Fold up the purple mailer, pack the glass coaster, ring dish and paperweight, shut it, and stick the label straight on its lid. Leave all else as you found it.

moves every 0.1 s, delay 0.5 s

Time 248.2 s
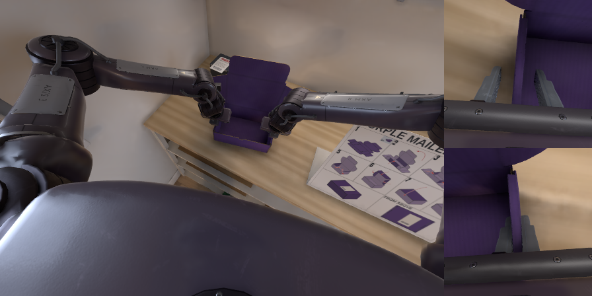C562 R557649356513590542596499472009e598544289 L500643368512590543596499473046e423549327

L474460508496538514500
L480461516496542514500e498474493
L489463525495544512500e513469499
L499467532495544510500e529467505
L511480536497542508500e545474512
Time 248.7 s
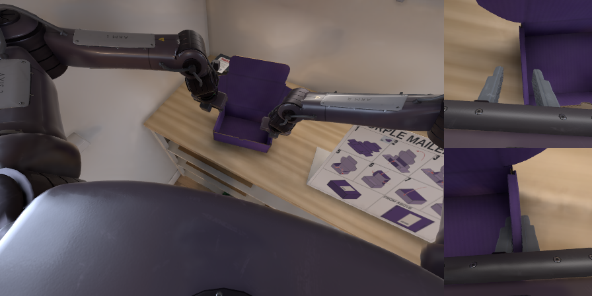C562 R557649356513590542596500472009e598544289 L494618364513592538588507453040e415536323

L521493537498539506500
L524505531498532505500
L523513523498523503500
L513520511495513502500
L503523500491504503460
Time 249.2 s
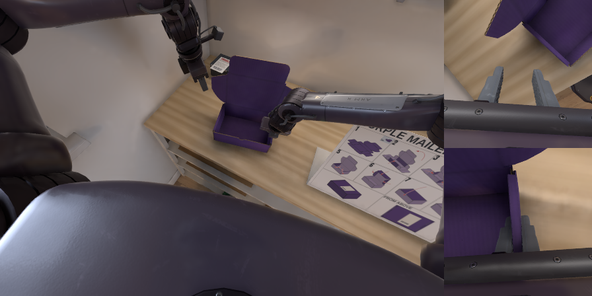C562 R558649356513590542596499472009e598544289 L485598376514597519525515404040e416521319

L498521496489500504500
L499515497489500503500
L501506498493500502500e535511500
L501501498e516501498
Le506502500
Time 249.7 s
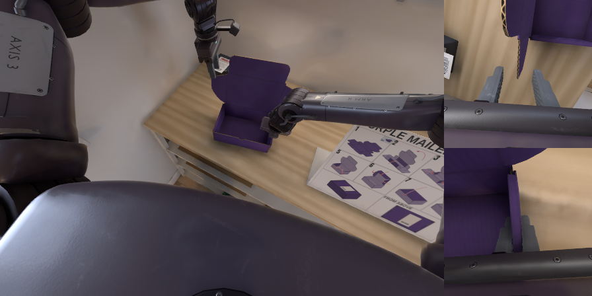C562 R557649356513590542596500472009e598544289 L495601390513599505472508404040e442520326

hold
L498501498
hold
L498502495502500500500
L497501492504500499500
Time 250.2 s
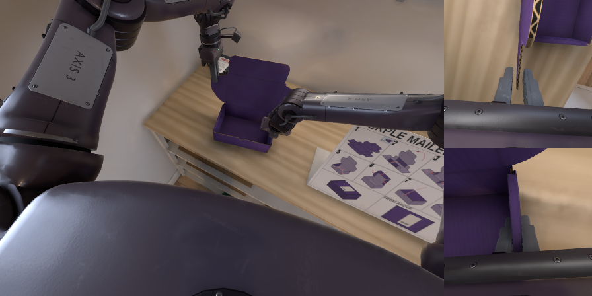C562 R557649356513590542596500472009e598544288 L496608390508599490472492404006e458525327

L496502490504500499500
L497501490503500499500
L498501493501500499500
hold
hold
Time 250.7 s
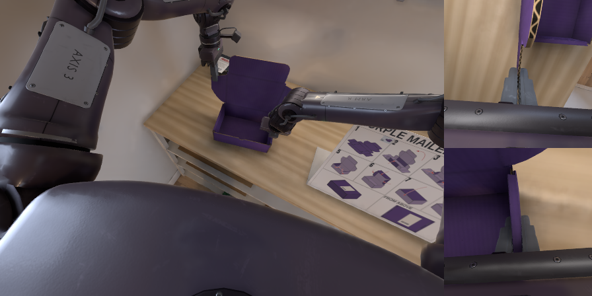C562 R557649356512590542596500472009e598544289 L495608390508599491472493404002e456524327

R500504500 L499501496
R500509500 L499501495499500500500
R500513499500500500500 L499501495498500500500
R500517499 L500501495
R500518498499501500505 L500501496497501500500
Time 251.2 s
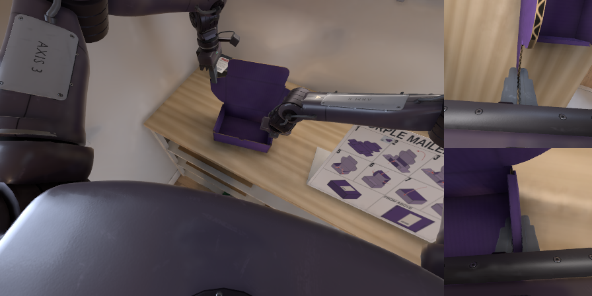C562 R557649356512590542596499473009e598544289 L495608388510599497473499404002e447522327

R500518498500501501519 L500501496
L501501497497500500500
L501501498
hold
R502512500502501497500 L500501497499501500500
